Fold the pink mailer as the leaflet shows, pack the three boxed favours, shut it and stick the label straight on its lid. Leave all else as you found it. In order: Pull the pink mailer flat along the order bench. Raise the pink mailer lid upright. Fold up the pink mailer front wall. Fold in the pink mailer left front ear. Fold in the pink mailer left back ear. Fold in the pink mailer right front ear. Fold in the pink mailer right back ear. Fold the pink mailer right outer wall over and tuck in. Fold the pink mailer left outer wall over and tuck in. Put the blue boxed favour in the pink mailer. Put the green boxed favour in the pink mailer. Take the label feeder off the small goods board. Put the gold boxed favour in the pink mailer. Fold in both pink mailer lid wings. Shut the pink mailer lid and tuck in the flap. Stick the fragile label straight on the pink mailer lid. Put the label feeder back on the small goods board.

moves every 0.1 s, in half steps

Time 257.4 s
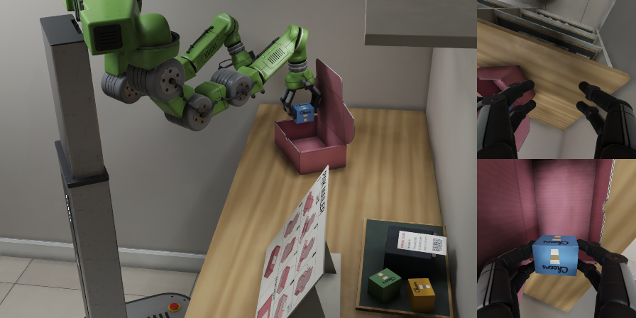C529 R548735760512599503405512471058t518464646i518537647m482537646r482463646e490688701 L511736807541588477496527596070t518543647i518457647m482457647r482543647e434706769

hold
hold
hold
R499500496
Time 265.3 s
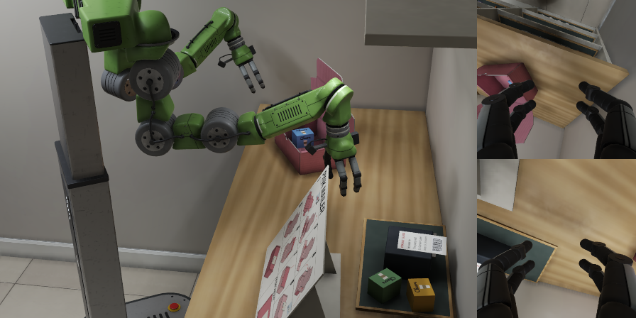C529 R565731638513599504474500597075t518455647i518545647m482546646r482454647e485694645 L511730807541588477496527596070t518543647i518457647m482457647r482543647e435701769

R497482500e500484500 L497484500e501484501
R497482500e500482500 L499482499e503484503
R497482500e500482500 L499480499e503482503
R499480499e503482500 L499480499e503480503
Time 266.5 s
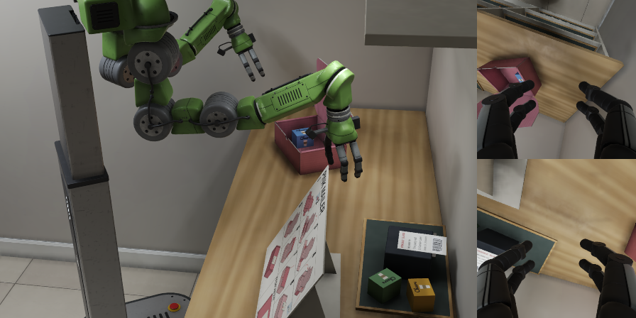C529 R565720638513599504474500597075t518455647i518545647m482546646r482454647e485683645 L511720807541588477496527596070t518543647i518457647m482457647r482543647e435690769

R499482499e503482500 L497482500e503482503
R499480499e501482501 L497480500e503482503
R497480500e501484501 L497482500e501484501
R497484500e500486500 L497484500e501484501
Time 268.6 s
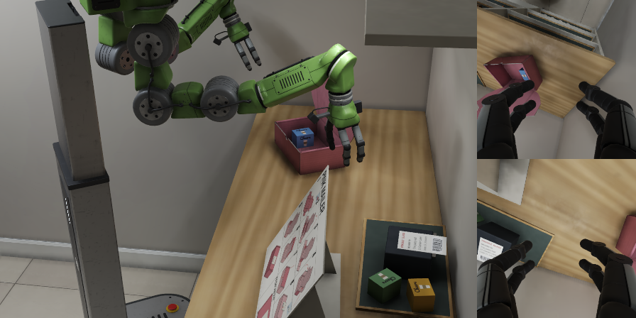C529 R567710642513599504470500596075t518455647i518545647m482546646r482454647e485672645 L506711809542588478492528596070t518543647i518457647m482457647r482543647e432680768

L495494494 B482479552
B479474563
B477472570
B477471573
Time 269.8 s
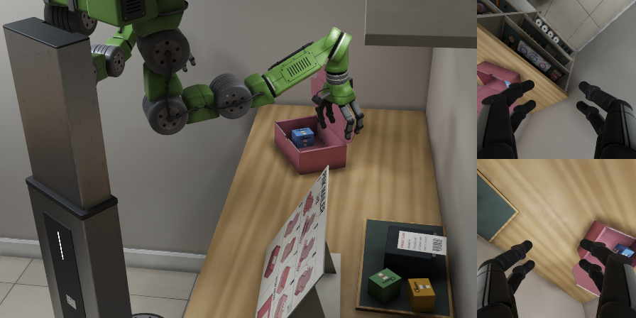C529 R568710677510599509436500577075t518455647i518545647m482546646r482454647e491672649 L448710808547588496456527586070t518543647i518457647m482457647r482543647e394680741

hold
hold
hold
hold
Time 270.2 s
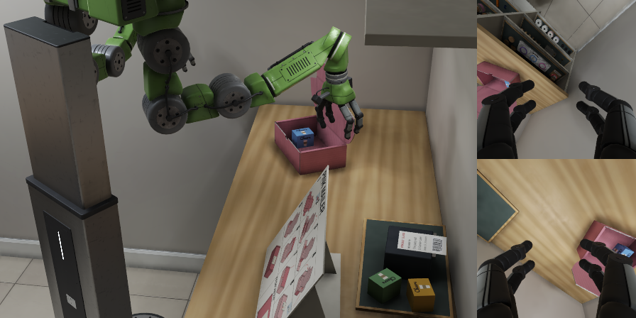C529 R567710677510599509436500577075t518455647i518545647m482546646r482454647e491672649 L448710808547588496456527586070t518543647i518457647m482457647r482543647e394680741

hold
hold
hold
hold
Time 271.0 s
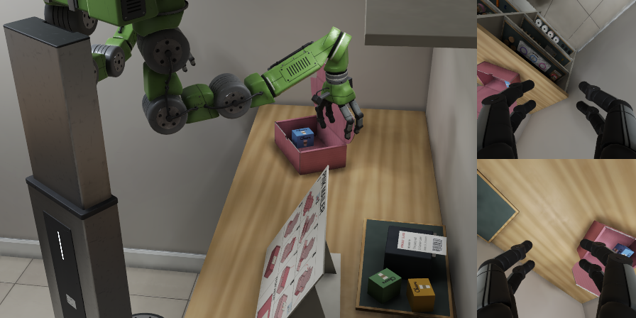C529 R567710677510599509436500577075t518455647i518545647m482546646r482454647e491672649 L448710808547588496456527586070t518543647i518457647m482457647r482543647e394680741

R511510456499500501500
R525520413
R532526391497502503500
R530524389497502503500
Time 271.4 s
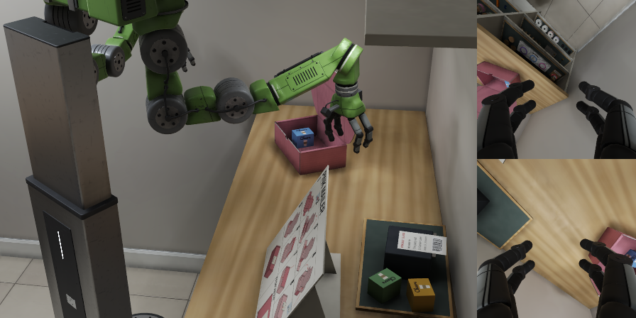C529 R572713663509599508437500577075t518455647i518545647m482546646r482454647e493674645 L448710808547588496456527586070t518543647i518457647m482457647r482543647e394680741

R529526391497502503500
R530526392497502503500
R530526395
R530524395496500501500
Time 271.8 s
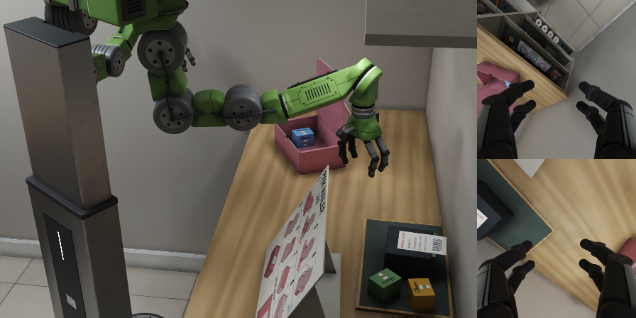C529 R579720638506600507437499578075t518455647i518545647m482546646r482454647e499675637 L448710808547588496456527586070t518543647i518457647m482457647r482543647e394680741

R529524393496500501500
R527524392496502501500
R516520392496502501500
R503516390496502501500
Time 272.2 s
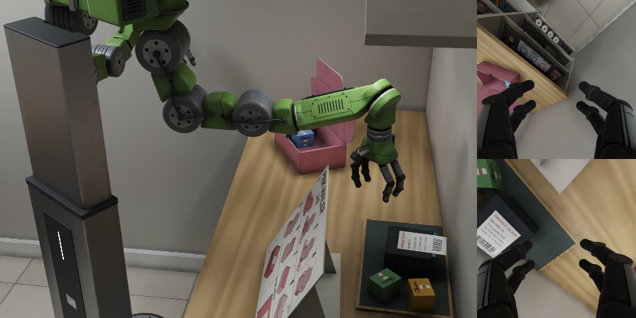C529 R584725615504600504438499578075t518455647i518545647m482546646r482454647e506675628 L448710808547588496456527586070t518543647i518457647m482457647r482543647e394680741

R494514388496502501500
R491512388
R491510388496502501500
R491510388
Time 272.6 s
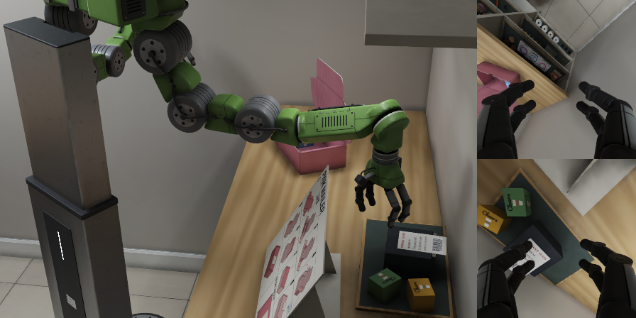C529 R583728592502600502439499579075t518455647i518545647m482546646r482454647e509674618 L448710808547588496456527586070t518543647i518457647m482457647r482543647e394680741

R489512389497500503500
R489512389497500503500
R490510399496502501500
R490508416496502501500
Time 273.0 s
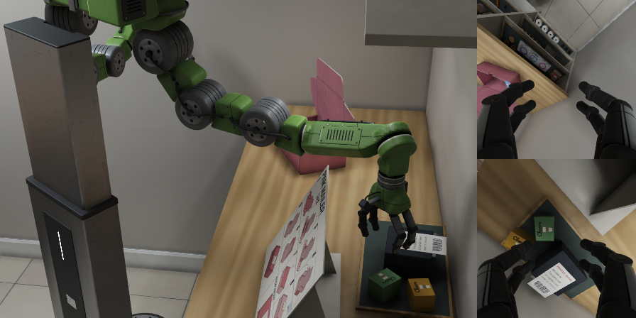C529 R581731570500600501440499580075t518455647i518545647m482546646r482454647e512670606 L448710808547588496456527586070t518543647i518457647m482457647r482543647e394680741

R493504452
R496498484
hold
hold
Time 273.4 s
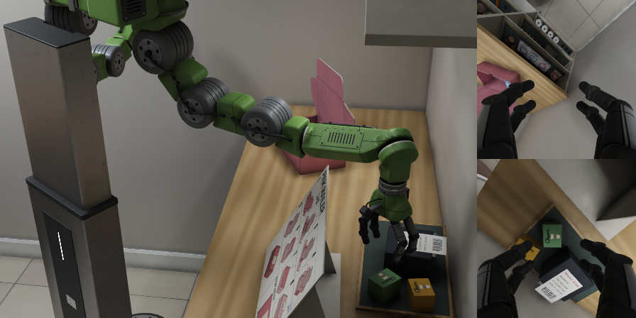C529 R581731565500600500440500580075t518455647i518545647m482546646r482454647e513669603 L448710808547588496456527586070t518543647i518457647m482457647r482543647e394680742

hold
hold
hold
hold
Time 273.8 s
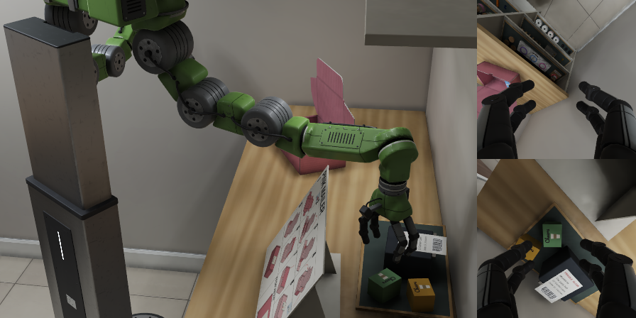C529 R581731566500600500440500580075t518455647i518545647m482546646r482454647e513669603 L448710808547588496456527586070t518543647i518457647m482457647r482543647e394680742

hold
R496496501
hold
hold
hold
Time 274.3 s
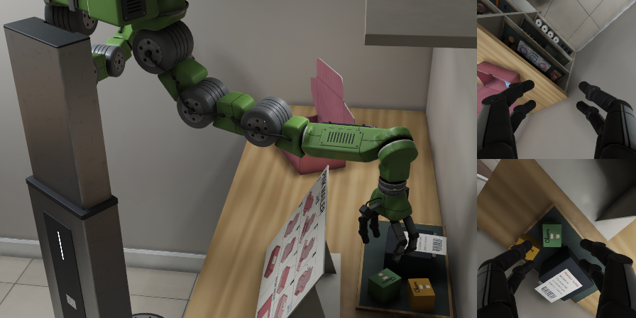C529 R581731566500600500440500580075t518455647i518545647m482546646r482454647e513669603 L448710808547588496456527586070t518543647i518457647m482457647r482543647e394680742

R492518488t500503500i500497500m500497500r500503500e499496496
R487540477500502500500i500496500m500496500r500504500
R487552477500504500500t500507500i500490500m500490500r500510500
R492554486t500501500i500499500m500499500r500501500
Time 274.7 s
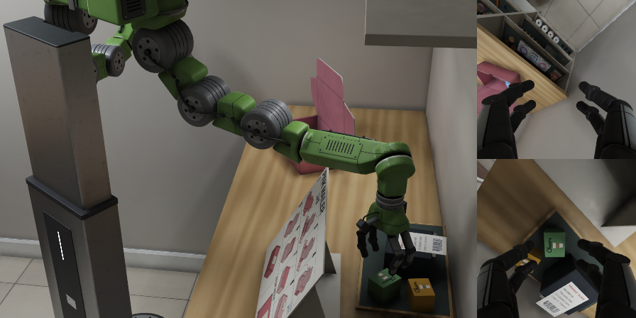C529 R579740562499600500441499581064t518460647i518539647m482540646r482460647e513669601 L448710808547588496456527586070t518543647i518457647m482457647r482543647e394680741

R496554493i500501500m500501500r500499500
R497554497m500502500
R497546500r500499500
R496536501
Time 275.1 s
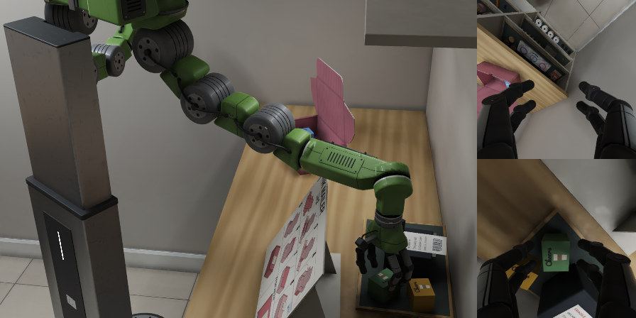C529 R579750561499600500441499581068t518458647i518542647m482542646r482458647e514671600 L448710808547588496456527586070t518543647i518457647m482457647r482543647e394680741

R497526500
R497522500
R497512500
hold
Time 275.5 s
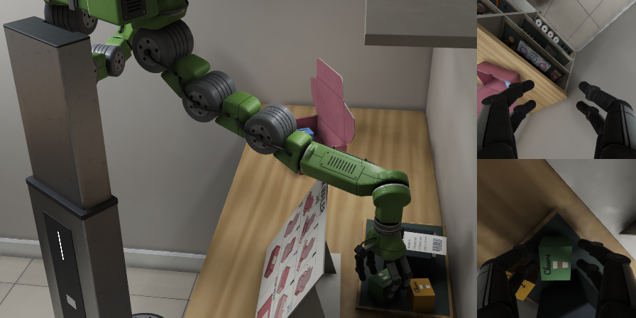C529 R579755561500600500441500581068t518458647i518542647m482542646r482458647e515672600 L448710808547588496456527586070t518543647i518457647m482457647r482543647e394680741

hold
hold
Rt500505500i500495500m500495500r500505500
hold
Rt500505500i500495500m500495500r500505500
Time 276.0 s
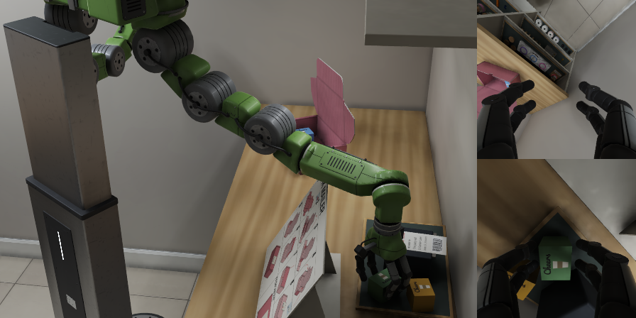C529 R579755561500600500441500581059t518463647i518537647m482537647r482462647e515672600 L448710808547588496456527586070t518543647i518457647m482457647r482543647e394680741

Rt500505500i500495500m500495500r500505500
Rt500505500i500495500m500495500r500505500
Rt500505500i500495500m500495500r500505500
Rt500505500i500495500m500495500r500505500
Rt500505500i500495500m500495500r500505500
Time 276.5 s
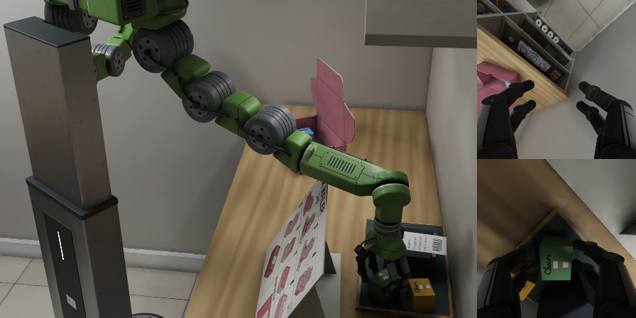C529 R579755561500600500441500581048t518469647i518532647m482532647r482468647e515672600 L448710808547588496456527586070t518543647i518457647m482457647r482543647e394680741

Rt500505500i500494500m500495500r500505500
Rt500501500i500498500m500498500r500502500
Rt500505499i500492498m500493498r500507498
Rt500509497i500486496m500487496r500513496
Rt500511497i500483495m500484496r500516496
Rt500511497
R497490500
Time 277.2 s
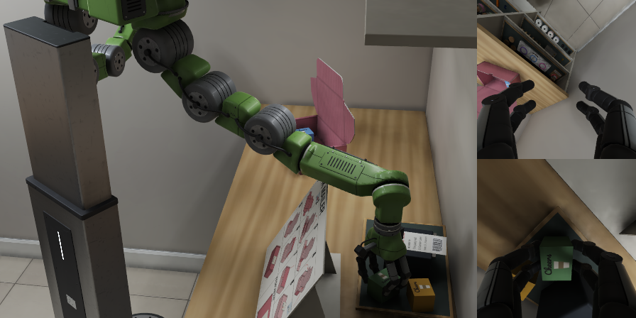C529 R579755561500600500441500581043t518471646i518530647m482529646r482470646e515672600 L448710808547588496456527586070t518543647i518457647m482457647r482543647e394680741

R497476500i500485496
R497448500
R497414500
R497400511500498500500
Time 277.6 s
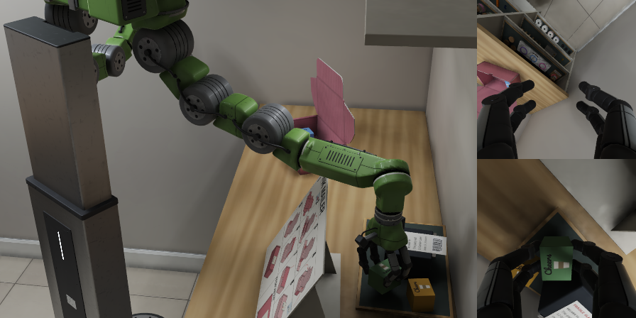C529 R579745561500600500441500581043t518471646i518530646m482529646r482470646e513671601 L448710808547588496456527586070t518543647i518457647m482457647r482543647e394680741

R499412531500494500500
R501442562500490500500
R506470591500484500500
R507490609501480501500
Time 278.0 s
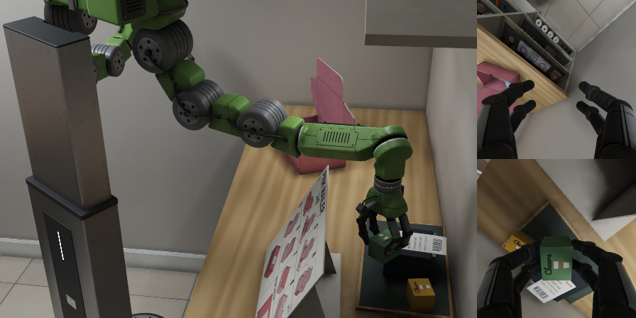C529 R579733570501600499437501578043t518471646i518530646m482529646r482470646e510671608 L448710808547588496456527586070t518543647i518457647m482457647r482543647e394680741

R506496615501478501500
R506498615501478501500
R504498615503478500500
R505496613503478500500
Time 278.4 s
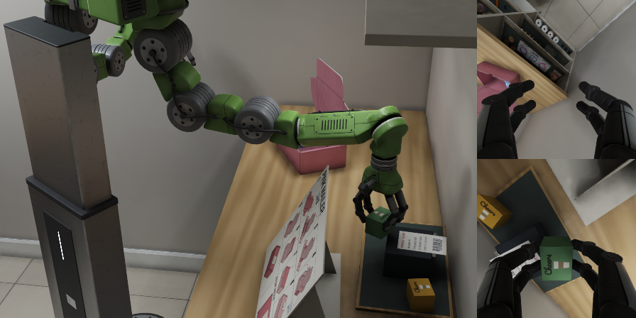C529 R582732597500600500424500565043t518471646i518530646m482529646r482470646e508675620 L448710808547588496456527586070t518543647i518457647m482457647r482543647e394680741

R505496613500480500500
R502496613500480500500
R494496613501478501500
R485498613503476500500
